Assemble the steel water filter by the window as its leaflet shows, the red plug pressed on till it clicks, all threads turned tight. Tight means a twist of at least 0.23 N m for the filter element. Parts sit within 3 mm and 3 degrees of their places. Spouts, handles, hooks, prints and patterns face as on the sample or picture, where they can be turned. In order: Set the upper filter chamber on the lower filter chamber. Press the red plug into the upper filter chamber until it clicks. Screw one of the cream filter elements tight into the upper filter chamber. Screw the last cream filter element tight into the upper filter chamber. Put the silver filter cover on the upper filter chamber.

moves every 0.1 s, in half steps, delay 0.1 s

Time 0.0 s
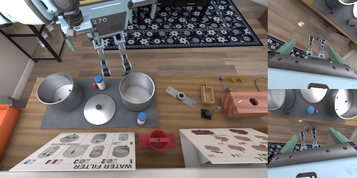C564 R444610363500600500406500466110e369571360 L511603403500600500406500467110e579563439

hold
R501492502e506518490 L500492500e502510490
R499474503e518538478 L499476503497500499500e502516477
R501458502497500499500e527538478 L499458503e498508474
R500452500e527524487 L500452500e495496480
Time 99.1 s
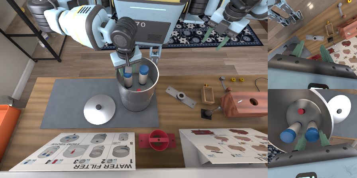C564 R494620331500600501407501463043e423570360 L585599352500600500569500428056e654574373

R500500500500510500490
R500500500500532500490e502486504
R500500500500560500500
R500500500500588500500
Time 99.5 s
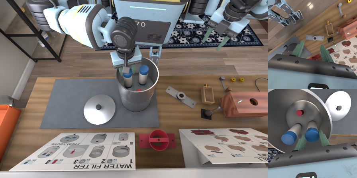C564 R494620331500600501402500479042e423569360 L585598352500600500569500428056e654574373

R500500500500606500500
R499500498500610500500e500482504
R499500498500610500500
R497500499500612500500
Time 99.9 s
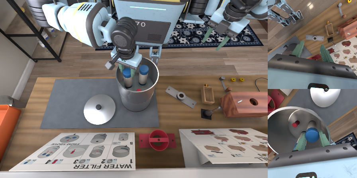C564 R494620331500600501415500553042e424566361 L585599352500600500569500428056e654574373

R498500501500612500500e505476506
R498500501500610500500
R498500501500610500500
R498500501500612500500e504476507
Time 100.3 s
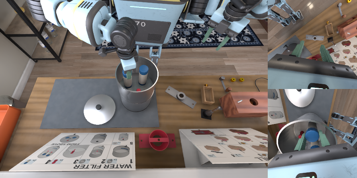C564 R494620331500600501482499598042e424562362 L585599352500600500569500428056e654573373

R498498501500612500500
R498498501500612500500
R498498501500610500500
R498498501500610500500e507472510
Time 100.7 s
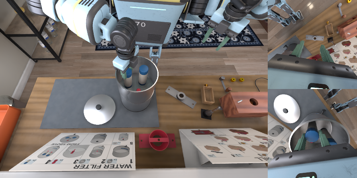C564 R494620331500600501561499579042e425557364 L585599352500600500569500428056e654574373

R498498501500612500500
R499498503500612500500
R499498503500610500500e511468513
R501498502500610500500
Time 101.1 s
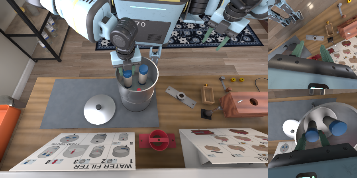C564 R494620330500600501600500508042e427552365 L585599352500600500569500428056e654574373

R501498502500610500500
R501498502500610500500
R501496502500612500500e519466515
R503496501500612500500
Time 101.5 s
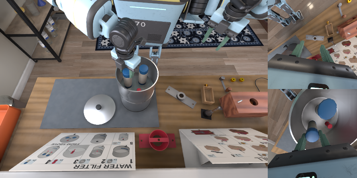C564 R494620331500600501573501432042e430546368 L585599352500600500569500428056e654574373

R502496499500600500500
R500496500500578500500
R500496500500552500500
R500496500500524500500
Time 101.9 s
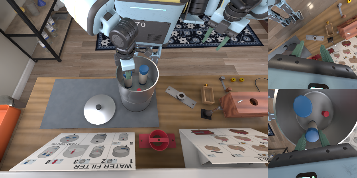C564 R494621331500600501515501401042e434540370 L585599352500600500569500428056e654574373

hold
hold
R500496500500500500510
hold
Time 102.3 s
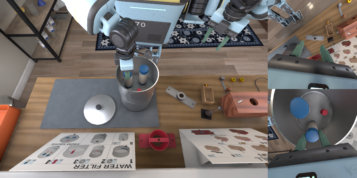C564 R494621331500600501509501400042e434539371 L585599352500600500569500428056e654574373

hold
hold
R499502498500498500500
R500502500500488500500
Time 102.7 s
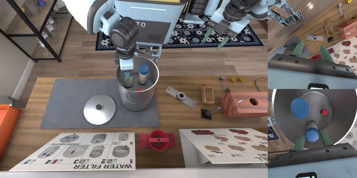C564 R494620331500600501509501400052e434539371 L585599352500600500569500428056e654574373

R500500500500472500500
R500500500500438500500
R500500500500408500500e484522490
R500502500500392500500
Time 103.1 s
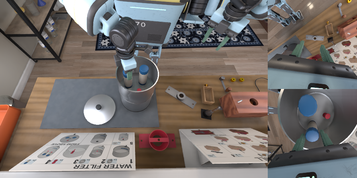C564 R494620331500600501542501409052e433541370 L585599352500600500569500428056e654574373

R501502502500390500500
R501502502500390500500
R500500500500388500500
R500500500500388500500e490526489
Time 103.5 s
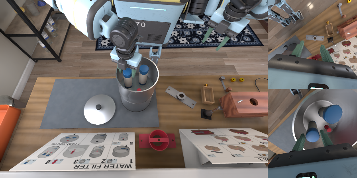C564 R494620331500600501595500469052e429547367 L585599352500600500569500428056e654574373

R500500500500390500500
R500500500500390500500
R500500500500390500500
R500500500500388500500e492522493
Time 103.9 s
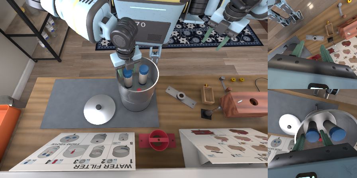C564 R494620331500600501587499550052e426554365 L585599352500600500569500428056e654574373

R501502502500388500500
R501502502500390500500
R500502500500390500500
R500498500500388500500e496516496
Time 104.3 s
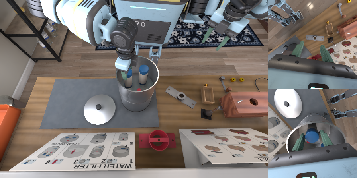C564 R494620331500600501522499598052e425559363 L585599352500600500569500428056e654574373

R500500500500388500500
R500500500500390500500
R500500500500390500500
R500502500500388500500e500514496
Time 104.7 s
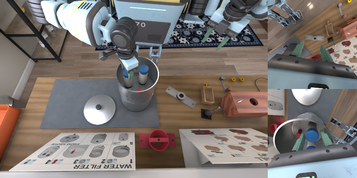C564 R494620331500600501443500582052e424564362 L585598352500600500569500428056e654574373

R500500500500388500500
R501498502500390500500
R501502502500390500500
R500502500501388502500
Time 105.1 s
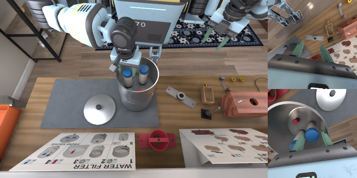C564 R494620331500600501401500513052e423567361 L585599352500600500569500428056e654574373

R500500500501392502500e503510496
R502500499500418500500
R502500499500450500500
R500502500500476500500
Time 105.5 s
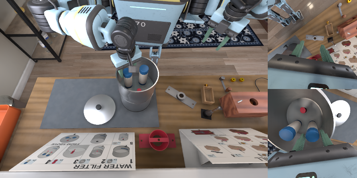C564 R494620331500600501415500447052e423570360 L585599352500600500569500428056e654574373

hold
hold
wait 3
R500502500
hold
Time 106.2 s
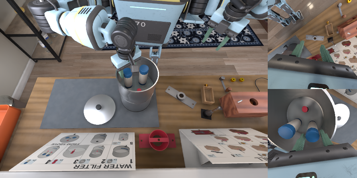C564 R494620331500600501419500442052e423571360 L585599352500600500569500428056e654574373

R500502500
hold
hold
R500500500500500500460
R500500500500500500460
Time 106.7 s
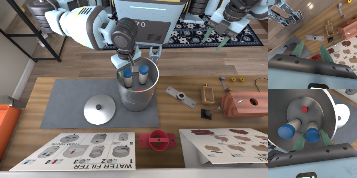C564 R494621331500600501419500442052e423571360 L585599352500600500569500428056e654574373

R500500500500500500460
R500500500500500500490
R500502500500508500490
R500502500500526500490
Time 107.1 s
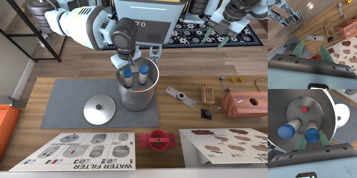C564 R494621331500600501418500442043e423571360 L585599352500600500569500428056e654574373

R500504500500554500500
R500506500500584500500e499490503
R500508500500604500500
R499508498500610500500
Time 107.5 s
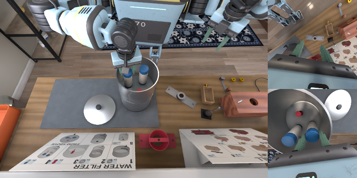C564 R494621331500600501401500486043e423570360 L585599352500600500569500428056e654574373

R497510499500612500500e500484504
R497512499500612500500e498484505
R497514499500612500500e500484504
R497514499500612500500
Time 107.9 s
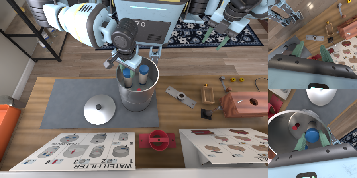C564 R495621331500600501423499564043e424566361 L586599352500600500569500428056e654574373

R497516499500612500500
R497518499500612500500
R496520500500612500500e502488504
R496520500500612500500e503482505
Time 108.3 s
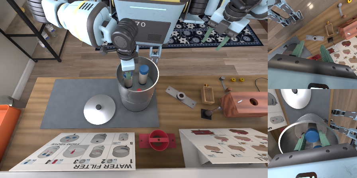C564 R495621331500600501495499600043e424563362 L585599352500600500569500428056e654574373

R496522500500612500500e501482506
R496522500500612500500
R496522500500612500500
R496522502501612502500
